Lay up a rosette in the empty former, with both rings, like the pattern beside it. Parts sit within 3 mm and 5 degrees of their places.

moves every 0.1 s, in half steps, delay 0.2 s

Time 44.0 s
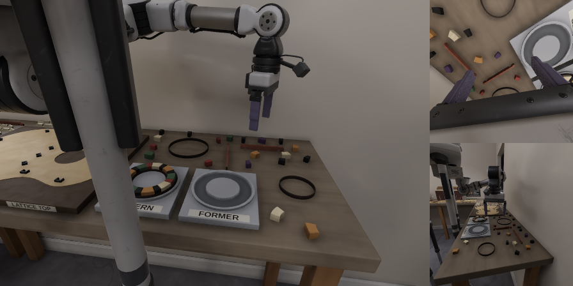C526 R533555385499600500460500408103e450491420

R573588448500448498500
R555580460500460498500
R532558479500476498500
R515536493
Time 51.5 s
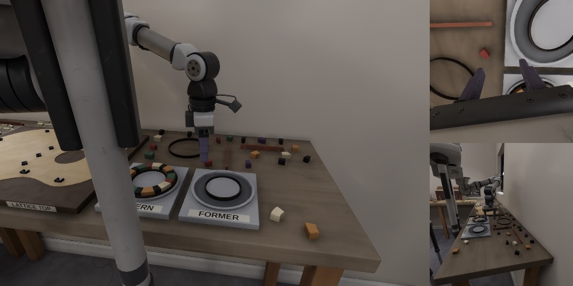C526 R491576389500600500512500401063e416490424

R467538564502500502461
R481538537
R491530516
R498516502
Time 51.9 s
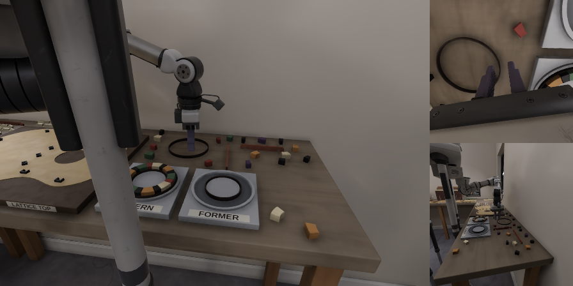C526 R482582405500600500512500401017e399493422

R500506500
hold
hold
R498504498500498500500
R495510497
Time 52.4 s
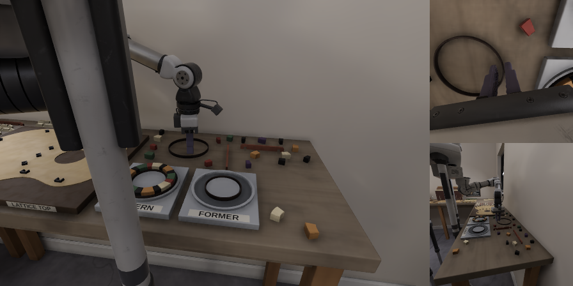C526 R481585406500600500512500401014e399495422

R495518497
R498522498500500500486
R500516500
hold
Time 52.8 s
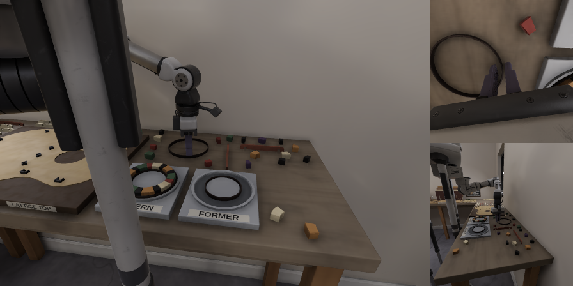C526 R481587405500600500513500401014e398496423

hold
hold
hold
hold
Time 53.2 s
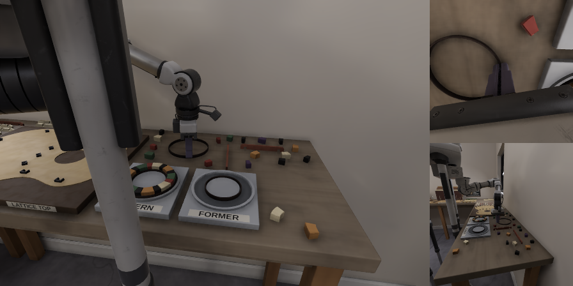C526 R481589405499600500513500401002e399497423

R502484498
R503464493
R509444476
R519434455
R533452425
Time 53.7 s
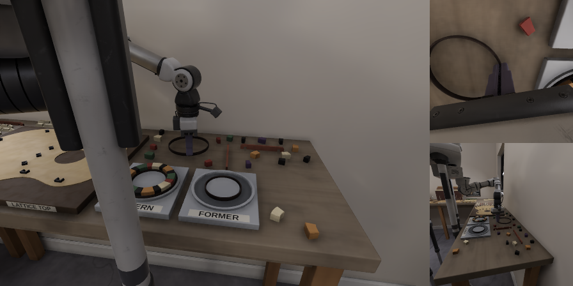C526 R481586405500600500513500401002e399495422

R543478403
R549496392
R551500385
R553500382
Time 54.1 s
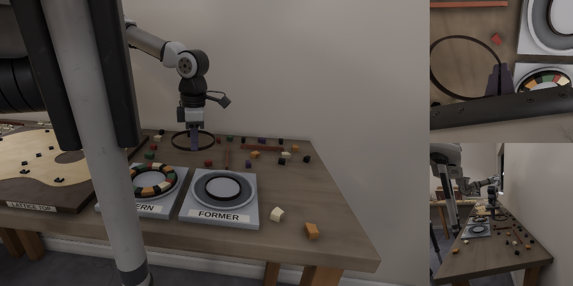C526 R487576390499600501513501401002e409489423

R553500382
R551500385
R549502392
R538512410
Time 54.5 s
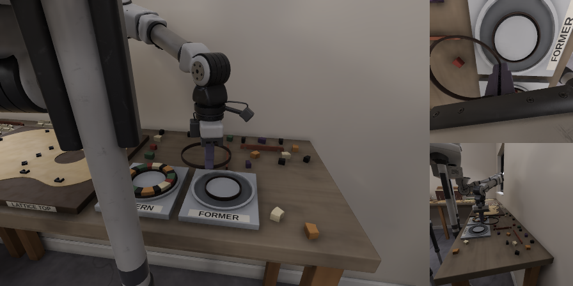C526 R499576366499600501513501401002e436488423

R529522433
R518528461
R508526482
R501516496
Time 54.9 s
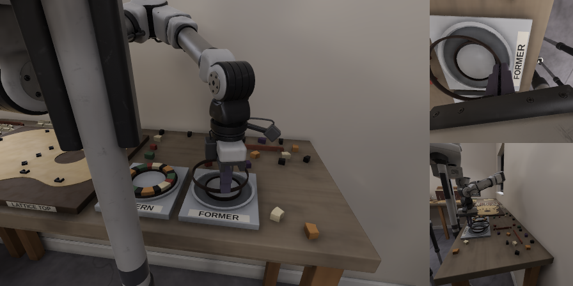C526 R507578346499600501513501401002e460490416

hold
hold
hold
R502502502
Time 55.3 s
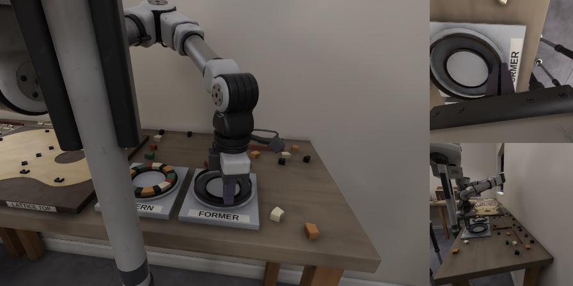C526 R508582344500600501513501401002e463493415

hold
R500504500
R500506500
R500508500
R500506500
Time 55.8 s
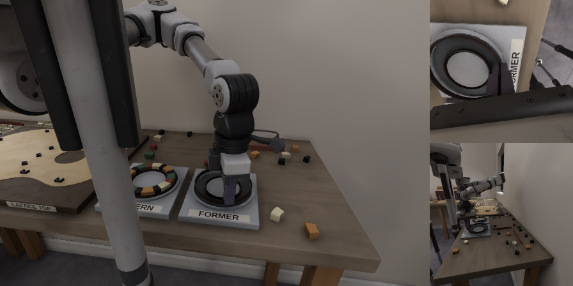C526 R508582344500600501513501401002e463493415

R500506500
R500506500
R500506500
R500506500
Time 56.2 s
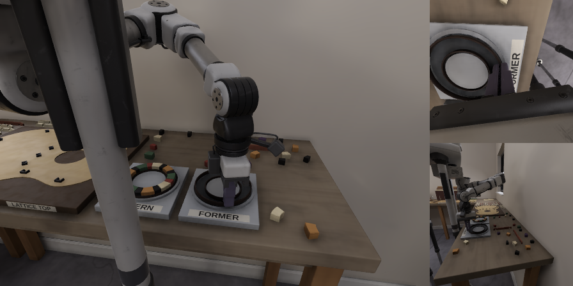C526 R508584344500600501513501401002e464494415

R500506500
R500504500
R500502500
hold
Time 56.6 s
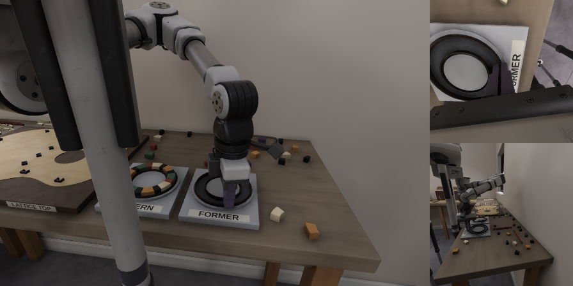C526 R508585344500600501513501401002e464494415

hold
R500500500500500498512
hold
hold
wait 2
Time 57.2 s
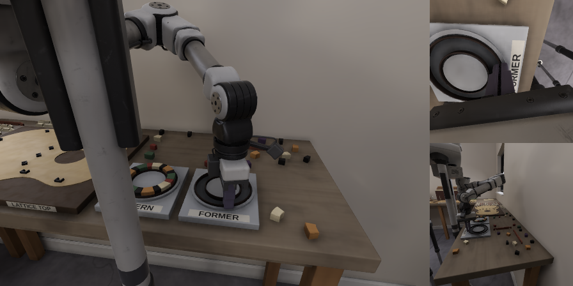C526 R508585344500600500513500401002e464494416

hold
hold
hold
R500484502
R500466508
